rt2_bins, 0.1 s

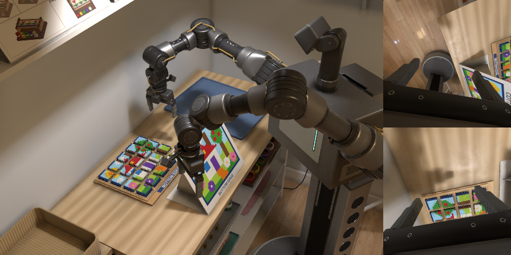R 372 -626 170, -7 -5 -100, -57 82 0, 110. L 536 -19 336, 0 0 -100, 0 -100 0, 110. Base. Camera 959 887 1330, -34 -71 -61, -89 45 -3

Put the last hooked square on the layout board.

0 128 128 128 128 128 128 1 128 128 128 128 128 128 0 128 128 128
